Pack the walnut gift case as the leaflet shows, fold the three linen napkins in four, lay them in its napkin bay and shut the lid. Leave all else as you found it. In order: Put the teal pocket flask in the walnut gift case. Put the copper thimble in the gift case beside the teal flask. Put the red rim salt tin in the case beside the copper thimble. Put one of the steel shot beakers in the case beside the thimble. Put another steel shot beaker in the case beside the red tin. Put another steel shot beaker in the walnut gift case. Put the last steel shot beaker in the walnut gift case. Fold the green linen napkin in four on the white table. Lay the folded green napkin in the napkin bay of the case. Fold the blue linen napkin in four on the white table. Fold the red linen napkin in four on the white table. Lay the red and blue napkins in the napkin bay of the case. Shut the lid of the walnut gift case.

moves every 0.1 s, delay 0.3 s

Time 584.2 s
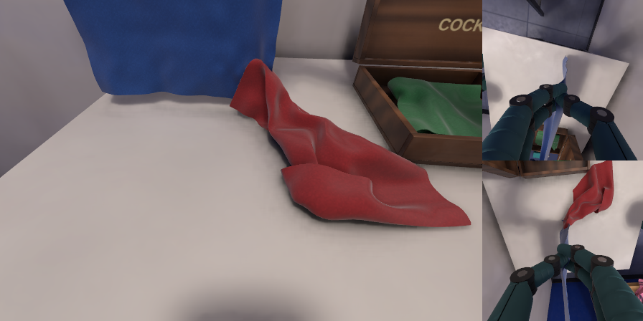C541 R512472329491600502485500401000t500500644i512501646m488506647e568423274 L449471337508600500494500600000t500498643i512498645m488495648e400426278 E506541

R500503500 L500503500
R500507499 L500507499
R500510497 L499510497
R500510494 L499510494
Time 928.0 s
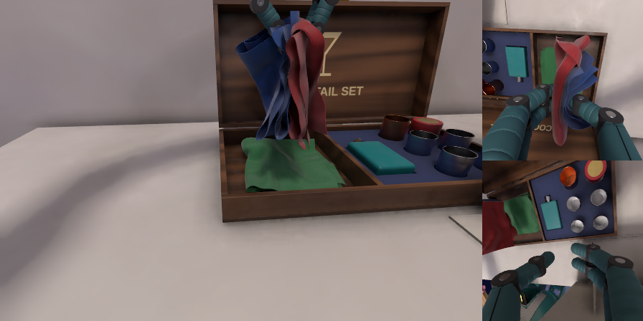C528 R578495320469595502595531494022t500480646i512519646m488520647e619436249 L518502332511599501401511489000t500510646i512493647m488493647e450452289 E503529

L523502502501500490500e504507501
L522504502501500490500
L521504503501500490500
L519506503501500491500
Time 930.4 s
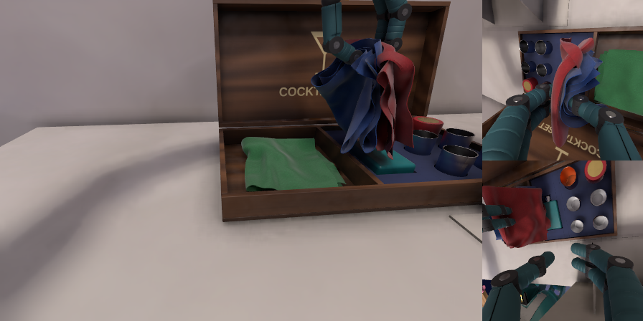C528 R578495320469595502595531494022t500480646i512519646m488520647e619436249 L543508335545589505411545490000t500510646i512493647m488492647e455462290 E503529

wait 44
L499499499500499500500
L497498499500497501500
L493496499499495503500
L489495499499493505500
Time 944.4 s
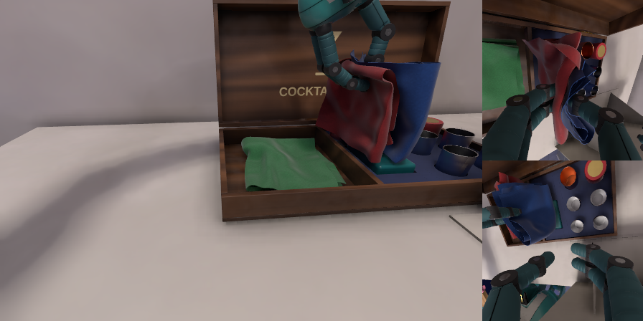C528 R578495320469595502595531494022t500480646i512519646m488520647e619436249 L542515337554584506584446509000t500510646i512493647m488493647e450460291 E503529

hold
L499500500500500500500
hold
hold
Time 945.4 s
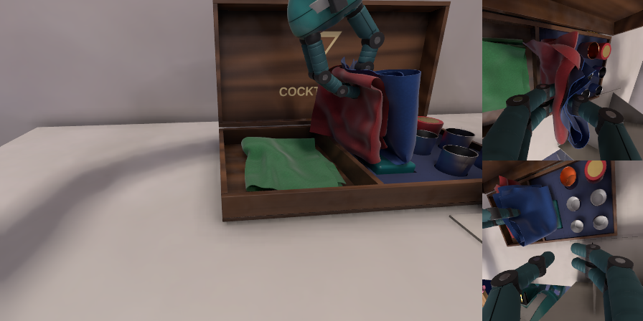C528 R578495320469595502595531494022t500480646i512519646m488520647e619436249 L540516337554584506583446509000t500510646i512493647m488493647e447460291 E503529

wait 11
L497500500
L494500499500500499500
L491500499
L491500499500500498500
L490500499
L490501498500500498500
L490501499
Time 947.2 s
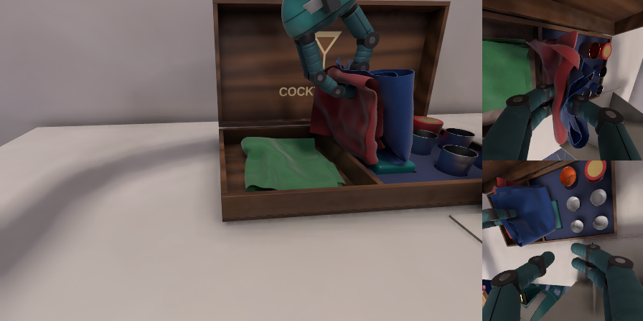C528 R578495320469595502595531494022t500480646i512519646m488520647e619436249 L537516337555583506583445509000t500510646i512493647m488493647e443460291 E503529

L490502499500500499500
L490502499500500499500
L490503499500500498500
L490503500
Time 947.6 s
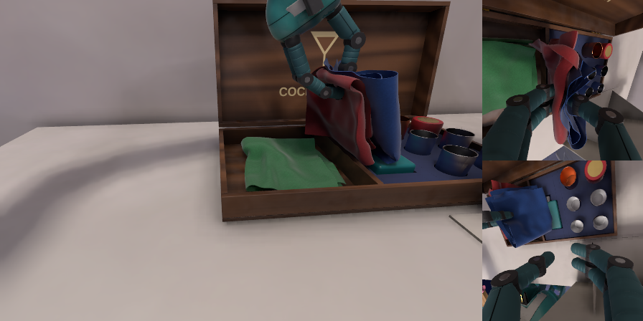C528 R578495320469595502595531494022t500480646i512519646m488520647e619436249 L533517336557582506581443509000t500510646i512493647m488493647e437460291 E503529

L491504499500500499500
L492503499500500499500
L494502499500500499500
L496501500500500499500
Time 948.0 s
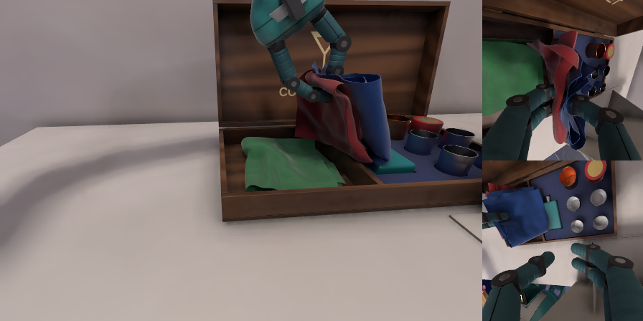C528 R578495320469595502595531494022t500480646i512519646m488520647e619436249 L529518336559581506580441509000t500510646i512493647m488493647e432462291 E503529

hold
hold
hold
hold
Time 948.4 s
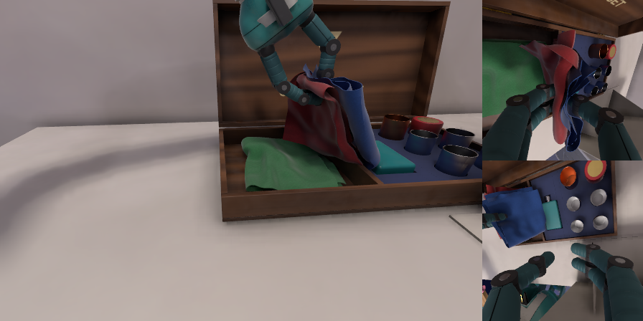C528 R578495320469595502595531494022t500480646i512519646m488520647e619436249 L527519336560580506579440508000t500510646i512493647m488493647e430462291 E503529

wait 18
L500497500
L500493500500500499500
L501488500
L502486500500500498500
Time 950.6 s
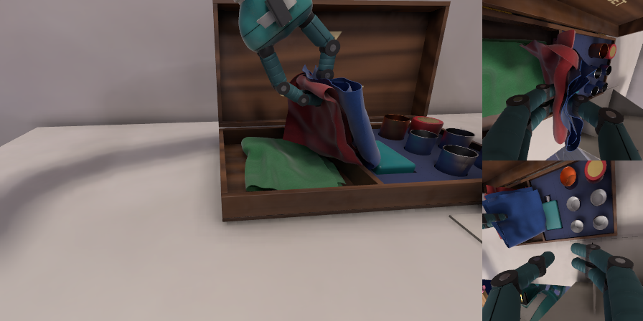C528 R578495320469595502595531494022t500480646i512519646m488520647e619436249 L527518336560580506579440508000t500510646i512493647m488493647e430462291 E503529

L504484501
L505485501500500498500
L509486501501500497500
L513489501501500497500
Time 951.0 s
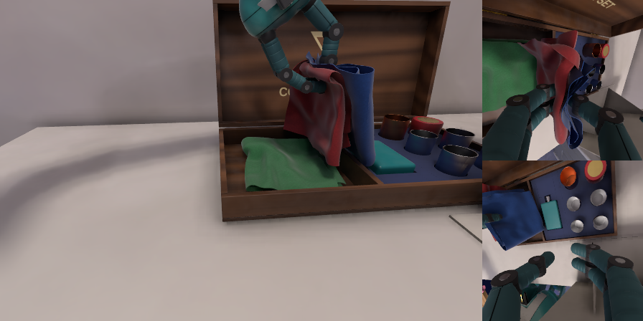C528 R578495320469595502595531494022t500480646i512519646m488520647e619436249 L527513336562579506578438508000t500510646i512493647m488493647e429460291 E503529

L516491502500500497500
L518493502500500497500
L518495502500500497500e515498501
L518495501500500497500e515498500
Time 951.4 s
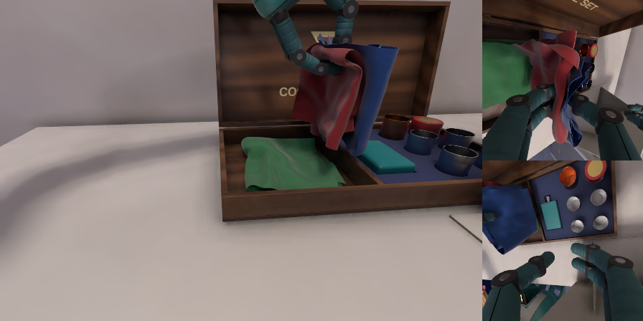C528 R578495320469595502595531494022t500480646i512519646m488520647e619436249 L533507336565576507575435508000t500510646i512493647m488493647e433460291 E503529

L518497502e514502500
L517500502501500498500e514505501
L517503502501500497500e512506501
L516501502
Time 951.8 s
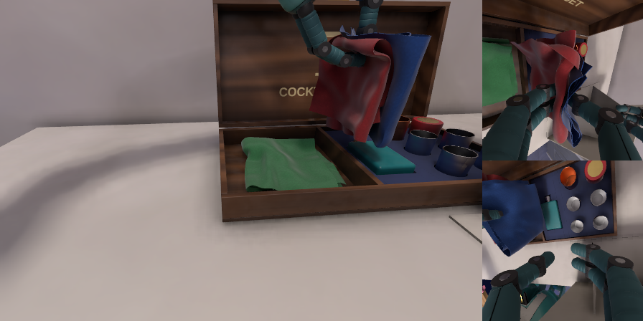C528 R578495320469595502595531494022t500480646i512519646m488520647e619436249 L541505337567573507573432508000t500510646i512493647m488493647e439460291 E503529

L515504501500500498500
L514504501500500497500
L511504501
L508503501
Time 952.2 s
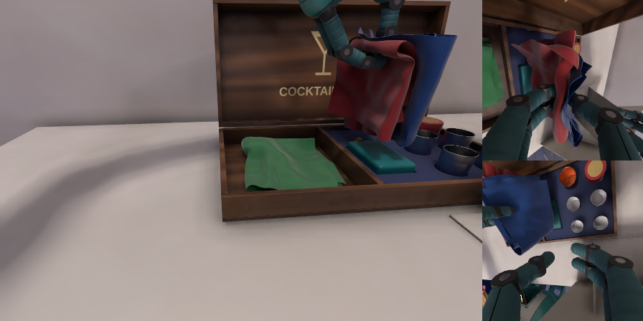C528 R578495320469595502595531494022t500480646i512519646m488520647e619436249 L548507338570571507571430507000t500510646i512493647m488493647e445462292 E503529

L504501501500499499500
hold
L500500500
hold
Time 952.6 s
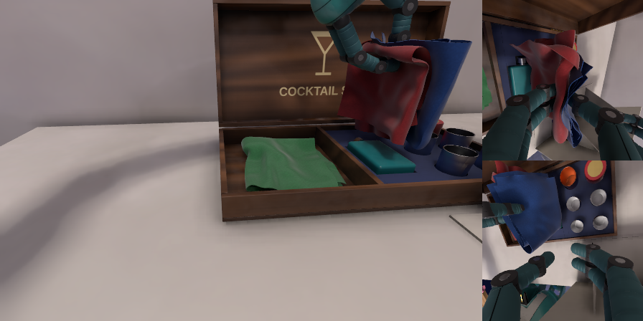C528 R578495320469595502595531494022t500480646i512519646m488520647e619436249 L551508338571570507569428508000t500510646i512493647m488493647e448464291 E503529

hold
hold
hold
hold
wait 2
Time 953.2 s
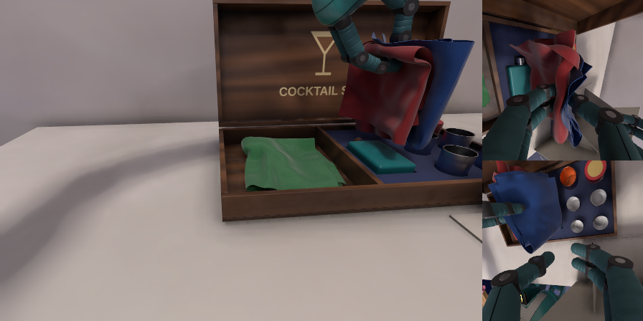C528 R578495320469595502595531494022t500480646i512519646m488520647e619436249 L551508338572569507569428508000t500510646i512493647m488493647e448464292 E503529

hold
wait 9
L499503500
L499505500
L499507500
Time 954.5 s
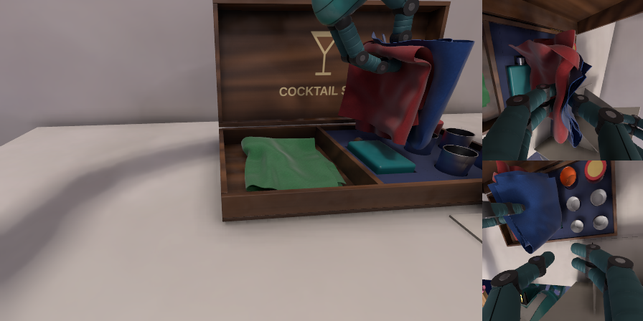C528 R578495320469595502595531494022t500480646i512519646m488520647e619436249 L551508338572569507569428508000t500510646i512493647m488493647e448464292 E503529

L499508499
L498509499
L498508500
L497508500
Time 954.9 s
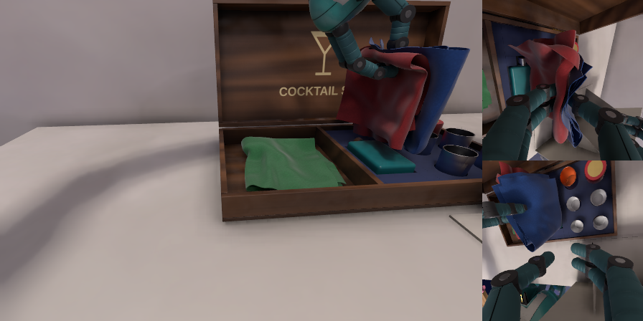C528 R578495320469595502595531494022t500480646i512519646m488520647e619436249 L551511338572569507569428508000t500510646i512493647m488493647e447466292 E503529

L495508500
L493505500
L492503499
L492502499
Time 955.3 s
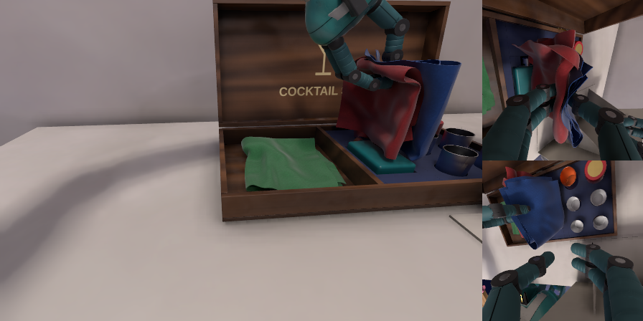C528 R578495320469595502595531494022t500480646i512519646m488520647e619436249 L550514338572569507569428508000t500510646i512493647m488493647e446468292 E503529

L491502500
L491501500
L491501500
L492502499
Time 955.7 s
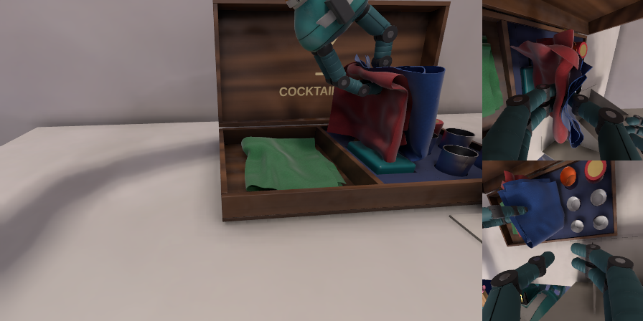C528 R578495320469595502595531494022t500480646i512519646m488520647e619436249 L546515338572569508569428508000t500510646i512493647m488493647e442468292 E503529

L492503499
L493504500
L494506499
L494507499
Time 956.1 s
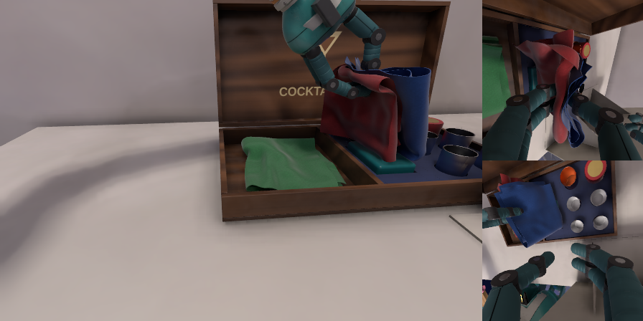C528 R578495320469595502595531494022t500480646i512519646m488520647e619436249 L542516338572569508569428508000t500510646i512493647m488493647e438469292 E503529

L494507500
L494506500
L495506500
L495506500
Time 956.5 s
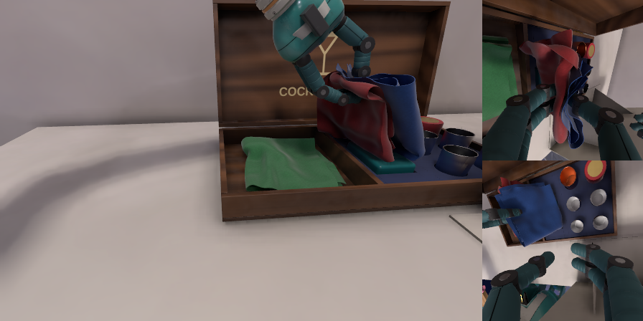C528 R578495320469595502595531494022t500480646i512519646m488520647e619436249 L540519337572569508569428508000t500510646i512493647m488493647e436470292 E503529

L496506500
hold
hold
hold
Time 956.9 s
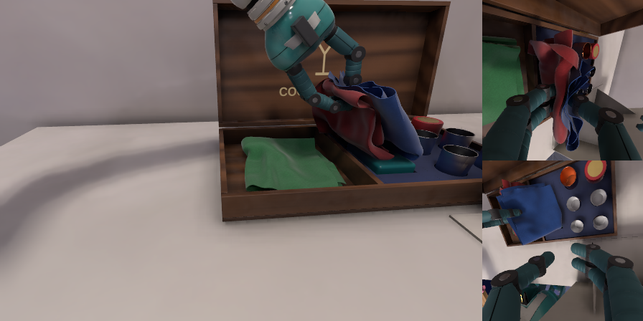C528 R578495320469595502595531494022t500480646i512519646m488520647e619436249 L538521337572569508569428508000t500510646i512493647m488493647e434472292 E503529

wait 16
L497501500
L494503499e495498499
L492504499e493498499
L491504499
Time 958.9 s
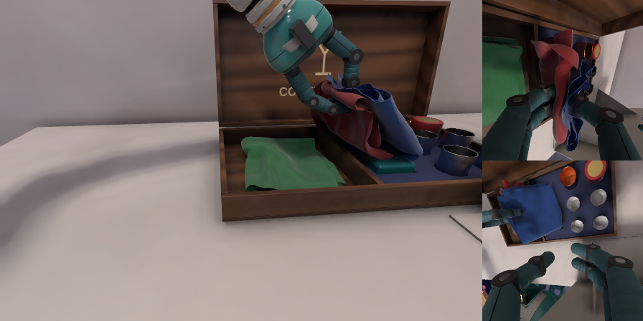C528 R578495320469595502595531494022t500480646i512519646m488520647e619436249 L537522337572569508569428508000t500510646i512493647m488493647e433472292 E503529

L490507499
L490505499
L490504499
L490505499
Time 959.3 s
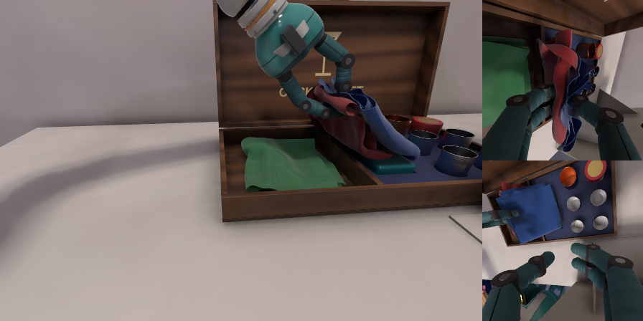C528 R578496320469595502595531494022t500480646i512519646m488520647e619437249 L534524337572569508569428508000t500510646i512493647m488493647e430472291 E503529

L490505499
L490505499
L490505499
L490505499
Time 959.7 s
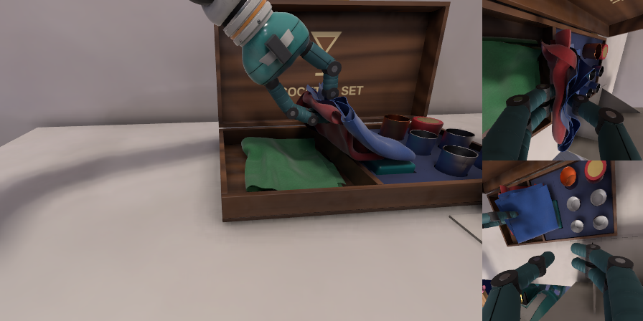C528 R578495320469595502595531494022t500480646i512519646m488520647e619436249 L530526337572569508569428508000t500510646i512493647m488493647e426473290 E503529

L490504499
L490504499
L489504499
L489505499
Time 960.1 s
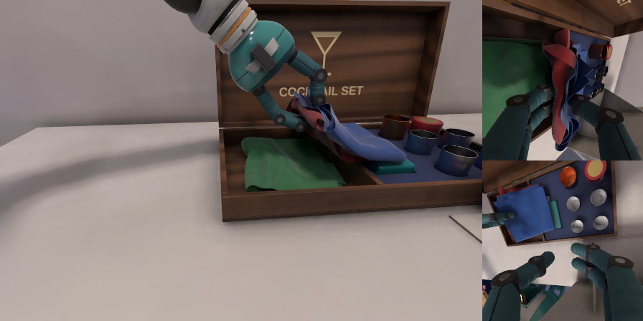C528 R578495320469595502595531494022t500480646i512519646m488520647e619436249 L525528336572569508569428508000t500510646i512493647m488493647e422474290 E503529

L490505499
L490504499
L490504499
L491504498
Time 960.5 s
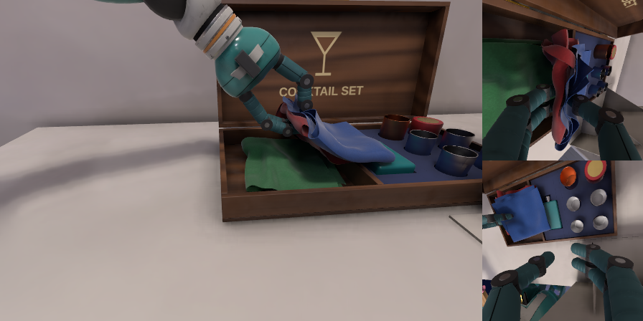C528 R578495320469595502595531494022t500480646i512519646m488520647e619436249 L521530336572569508569428508000t500510646i512493647m488493647e418476288 E503529

L491504499
L493503500
hold
L499500500
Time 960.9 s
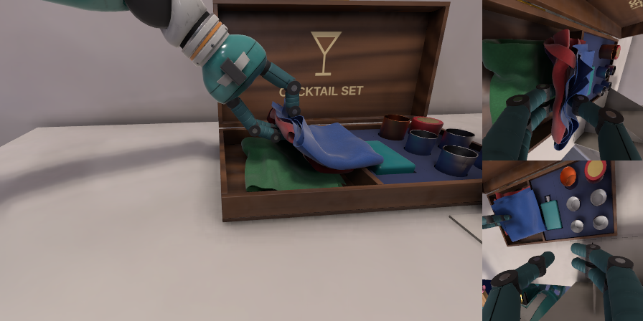C528 R578495320469595502595531494022t500480646i512519646m488520647e619436249 L517532335572569508569428508000t500510646i512493647m488493647e415476287 E503529

hold
hold
hold
hold
hold
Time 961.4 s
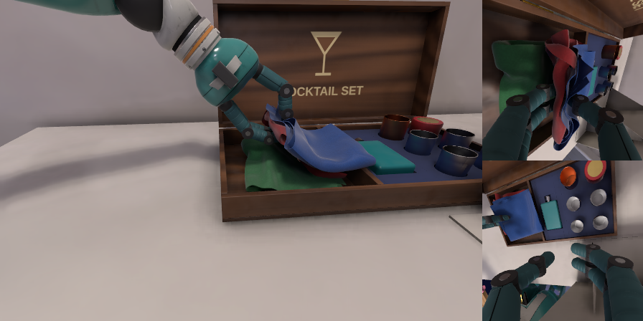C528 R578495320469595502595531494022t500480646i512519646m488520647e619436249 L515532335572569508569428508000t500510646i512493647m488493647e414477287 E503529

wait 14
L498501499
L496502499
L494503499
L493504500500500499500
L492504500
L492504499500500499500
L493503499
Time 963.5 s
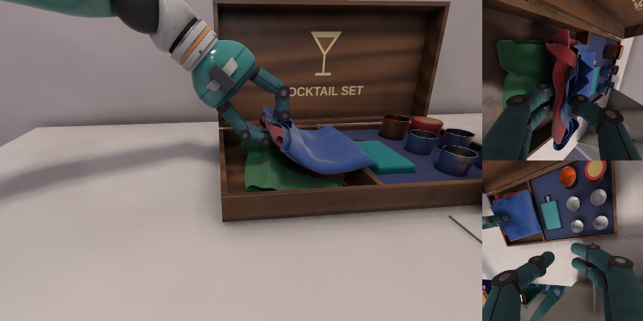C528 R578495320469595502595531494022t500480646i512519646m488520647e619436249 L513533335572569508569428508000t500510646i512493647m488493647e412478286 E503529

L493504499500500499500
L492503499
L492503499e494500498
L493503499500501499500e495500498
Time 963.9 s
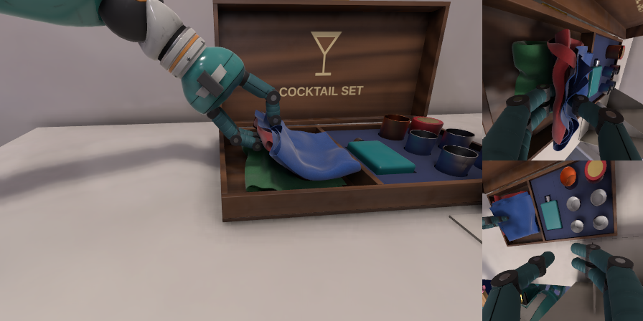C528 R578495320469595502595531494022t500480646i512519646m488520647e619436249 L510535334573568508568427508000t500510646i512493647m488493647e409479285 E503529

L493504499
L493503500500500499500
L495502500
L497501500
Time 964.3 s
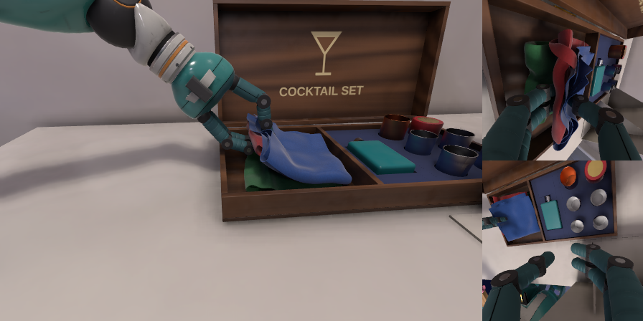C528 R578495320469595502595531494022t500480646i512519646m488520647e619436249 L507536334573567507567426507000t500510646i512493647m488493647e407480284 E503529

hold
hold
hold
hold
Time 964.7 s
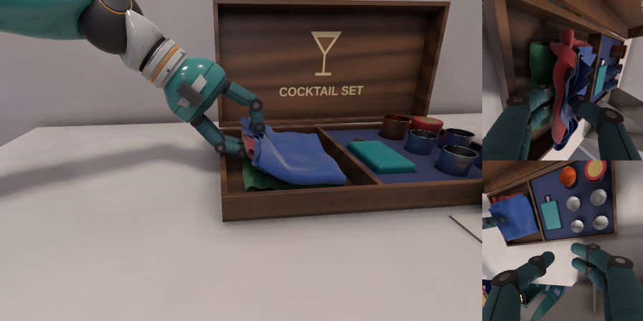C528 R578495320469595502595531494022t500480646i512519646m488520647e619436249 L505537334574567507567426507000t500510646i512493647m488493647e405481283 E503529

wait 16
L500499500t500482490i500513494m500514493
L500498500t500499496i500497498m500498497
L500498500t500512499i500486500m500486499
L499498500t500514500i500483500m500484500
L499498500t500514502i500486501m500486501
L500498500t500506501i500493501m500493501
L499500500t500501500m500495500
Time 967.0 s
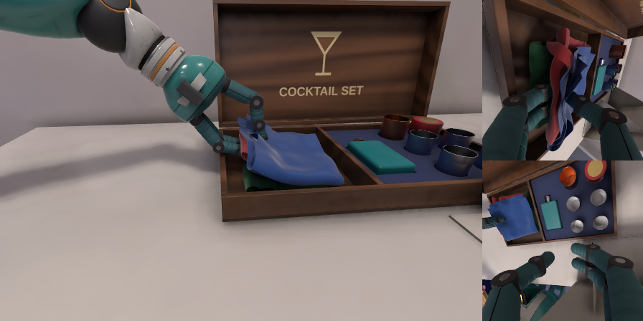C528 R578495320469595502595531494022t500480646i512519646m488520647e619436249 L505536334574567507567426507013t500516644i512486646m488486646e405480283 E503529

L499500500i500497500
L498499500m500497501
Lm500497501
L499500500m500497501
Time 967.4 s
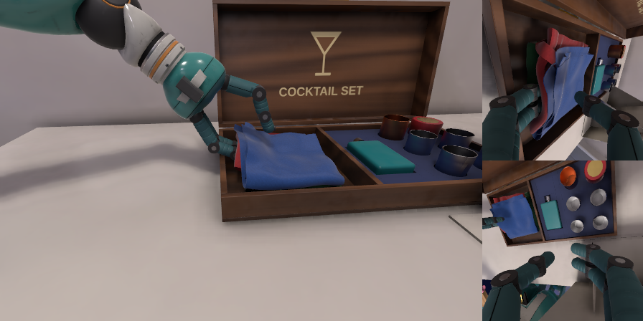C528 R578495320469595502595531494022t500480646i512519646m488520647e619436249 L505535334574567507567426507030t500524645i512478647m488478646e405480283 E503529

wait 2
L498500500500500501500
L497499500500500502500m500498500
L495499500500500503500i500498501
L495499499500500503500
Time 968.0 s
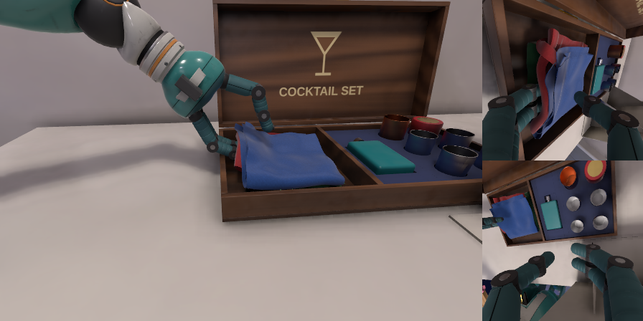C528 R578495320469595502595531494022t500480646i512519646m488520647e619436249 L505535334574567507567426507030t500524645i512477646m488476647e405479283 E503529

L494498499500500503500m500499500
L494498499500500503500
L493499500499500504500
L494499500499500504500
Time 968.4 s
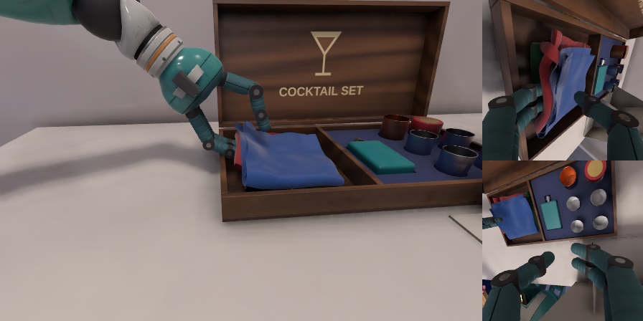C528 R578495320469595502595531494022t500480646i512519646m488520647e619436249 L503535334571570507570429507030t500524645i512477647m488477647e405476283 E503529

L493498500500500504500i500499500
L492497499500500504500i500501499m500501500
L490497499500500504500
L490497499499500504500i500501500
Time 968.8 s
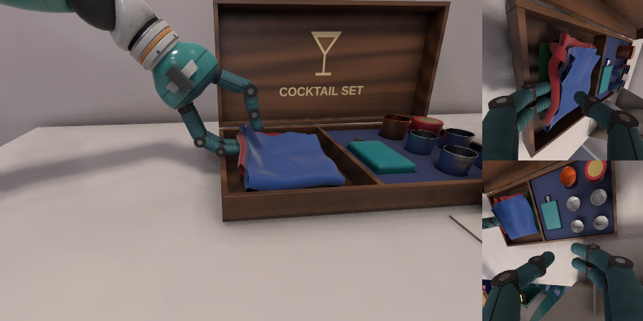C528 R578495320469595502595531494022t500480646i512519646m488520647e619436249 L500534333567574507574433508031t500524645i512476647m488476647e404473283 E503529

L489497499499500504500
L488496499500500504500
L487493498500500504500
L488489499499500504500
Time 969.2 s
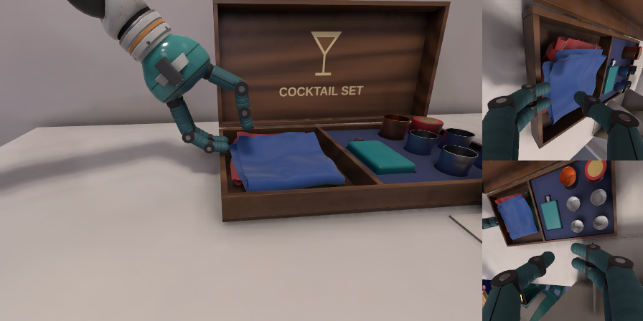C528 R578495320469595502595531494022t500480646i512519646m488520647e619436249 L496533333562578506578438508030t500524645i512477647m488477647e403470283 E503529

L488487499499500505500
L489486499499500505500
L492489499500500504500
L494493500500500503500
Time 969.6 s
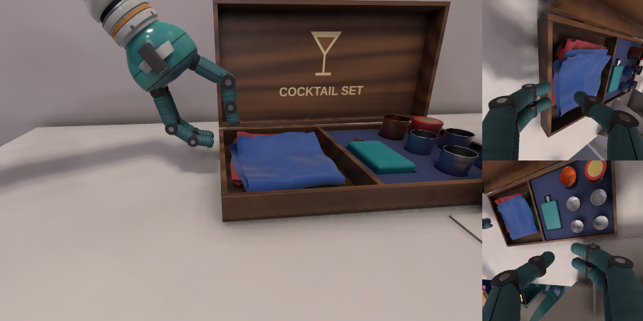C528 R578495320469595502595531494022t500480646i512519646m488520647e619436249 L490529332557582506581442509030t500524645i512477647m488477647e400466281 E503529

L497497500
hold
hold
E497498
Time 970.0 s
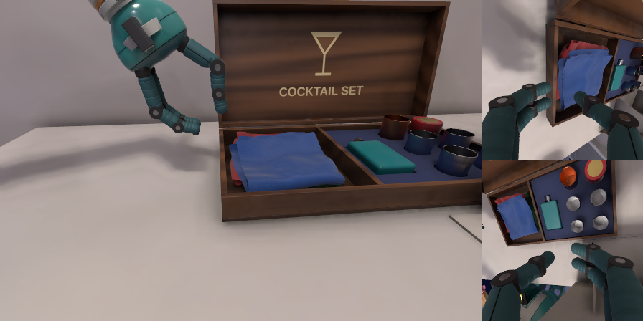C528 R578495320469595502595531494022t500480646i512519646m488520647e619436249 L486525332553585506584447509030t500524645i512477647m488477647e400462281 E503529

E482485
E457464
E437447
E434446
E454462
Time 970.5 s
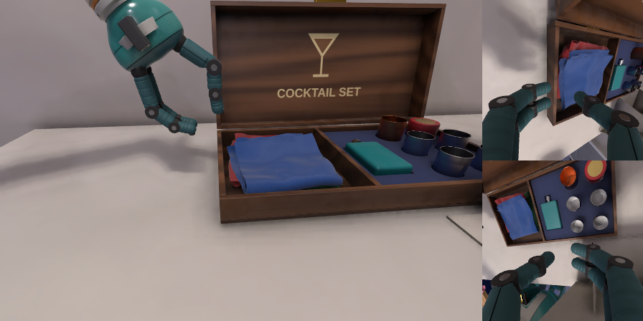C528 R578495321469595502595531495022t500480646i512519646m488520647e619436250 L486526332552585506584447510030t500524645i512477647m488477647e399463280 E501527

hold
hold
hold
hold
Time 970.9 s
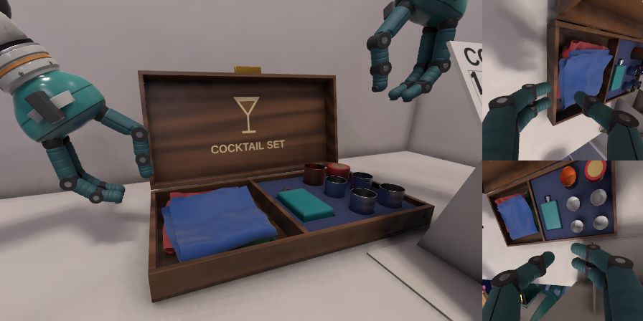C517 R556500334469595495594531516022t500480646i512519646m488520647e613441274 L464530324550585518580447529030t500524645i512477647m488477647e392467253 E487515

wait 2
R499499501500499500500t500495500i500504501m500503500 L499499500t500505500i500496500m500496500
R497498502501497499500t500487500i500512501m500512500 L499499499t500513500i500487500m500487500
R493496505501495498500t500487500i500513500m500513500 L498498498500500499500t500514500i500486500m500486500
R490493507502492497500t500491500 L496498497
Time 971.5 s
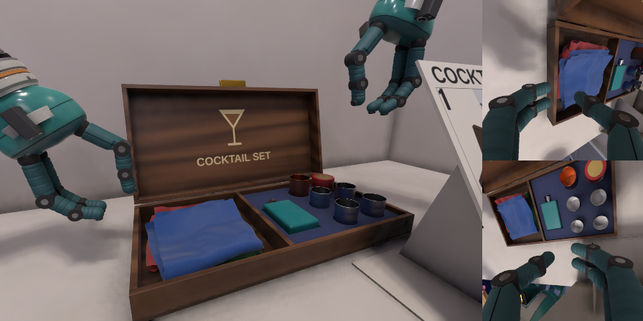C514 R546501337470595493593531522022t500480646i512519646m488520647e606442281 L455531322549585521578447533031t500524645i512477647m488477647e387468248 E486514

R487491509503489495500 L494497495
R485489511504488494500 L494496494501500499500
R484488512504486494500 L494496494
R483488513504485494500 L493496494500500499500
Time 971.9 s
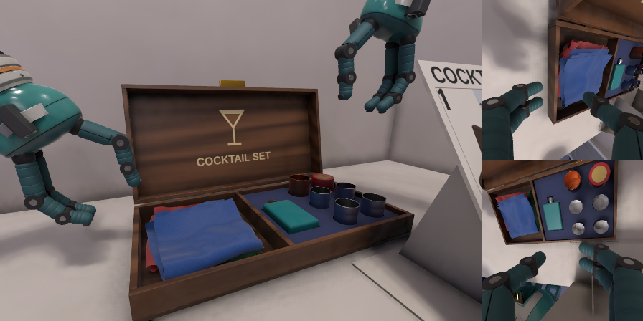C514 R543499340474596492591527531048t500467646i512532647m488532647e600441284 L453530321549585521578447533058t500538645i512463647m488463647e385468246 E486514

R482488513504485494500 L493496494500500499500
R482488513504485494500 L493496494500500499500
R482488513504485494500 L492496493500500499500
R482487513504485494500 L493495493501501499500e494495491
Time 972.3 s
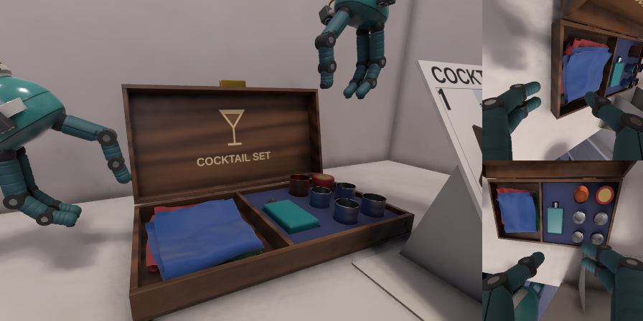C514 R536494345484598494584517551050t500466646i512533646m488533647e588439290 L451528318551584521577445532059t500539645i512462647m488463647e382467242 E486514

R483488513504485494500 L493496494501500499500
R483489512504485494500 L493496494500500498500
R483491512505485495500 L494497494
R484492513507485496500 L494496495
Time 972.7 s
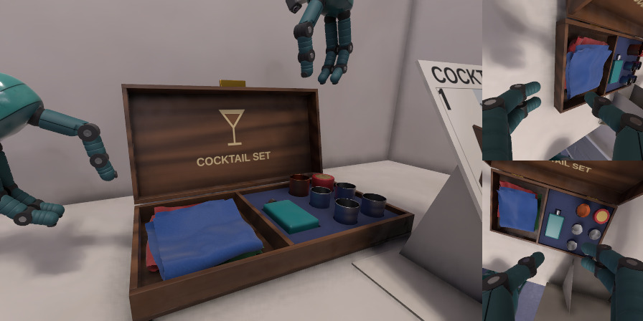C514 R529488351494600497571507570050t500466646i512533646m488533647e574438293 L448526316552583522576444531059t500539645i512462647m488463647e379466239 E486514

R485495513508486498500e484496499 L495496495500500499500
R485497512508486499500 L496497495
R486497512508486499500 L496498495
R486499512508485499500 L496498496501500499500
